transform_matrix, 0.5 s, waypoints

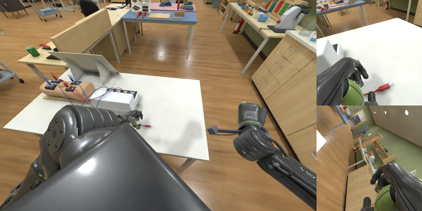R 508 -24 252, 61 -17 -78, 75 46 48, 18, tips 17 24 107, 17 70 107, 6 44 74, -10 41 65, -21 39 60. L 237 363 55, 30 -33 -89, -79 -62 -4, 18, tips 17 -24 107, 17 -70 108, 6 -43 74, -10 -40 66, -21 -39 60. Base. Head 45 52. Camera 73 54 651, 44 44 -79, 71 -71 0
right matrix: -0.274 0.747 0.605 0.508 0.871 0.460 -0.174 -0.024 -0.409 0.479 -0.777 0.252; gripper: 0.018; thumb: 0.017 0.024 0.107; index: 0.017 0.070 0.107; middle: 0.006 0.044 0.074; ring: -0.010 0.041 0.065; little: -0.021 0.039 0.060
left matrix: 0.538 -0.787 0.302 0.237 -0.713 -0.617 -0.334 0.363 0.449 -0.036 -0.893 0.055; gripper: 0.018; thumb: 0.017 -0.024 0.107; index: 0.017 -0.070 0.108; middle: 0.006 -0.043 0.074; ring: -0.010 -0.040 0.066; little: -0.021 -0.039 0.060
base: 0.000 0.000 0.000
head: 0.787 0.907

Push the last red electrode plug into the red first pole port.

right matrix: -0.274 0.748 0.604 0.509 0.870 0.460 -0.175 -0.023 -0.409 0.478 -0.777 0.251; gripper: 0.019; thumb: 0.017 0.023 0.107; little: -0.022 0.039 0.060
left matrix: 0.546 -0.770 0.331 0.231 -0.654 -0.638 -0.406 0.357 0.524 0.005 -0.852 0.042; gripper: 0.019; thumb: 0.016 -0.023 0.107; index: 0.017 -0.071 0.108
base: 0.000 0.000 -0.001
head: 0.785 0.907
